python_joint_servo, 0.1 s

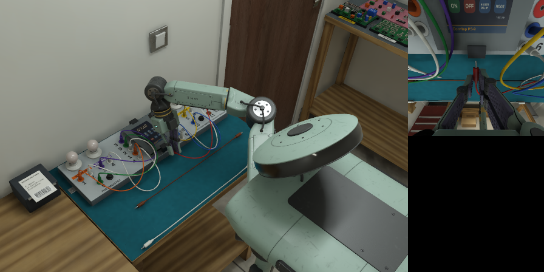R joints 56 114 -90 91 -54 106 36, 670 -72 932, -34 0 -94, 0 -100 0, 12. Torso joints 584. Base. Camera -166 676 2112, 48 -52 -70, -70 -71 5
arm.servo_j([0.972, 1.987, -1.564, 1.580, -0.949, 1.858, 0.636])
arm.gripper.move(0.012)
torso.move(0.584)
base.move(0.000, 0.000, 0.000)

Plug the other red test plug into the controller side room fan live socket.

arm.servo_j([0.953, 1.987, -1.570, 1.550, -0.960, 1.861, 0.625])
arm.gripper.move(0.010)
